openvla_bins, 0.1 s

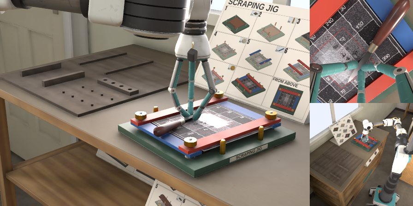R 86 29 1204, -1 94 33, -82 -20 54, 5, tips 0 -13 199, 2 5 198, -7 4 198. Base. Camera 508, 0 -93 -36

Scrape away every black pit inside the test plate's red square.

140 133 115 129 162 141 0 128 128 128 128 128 128 128 128 128 128 128 128
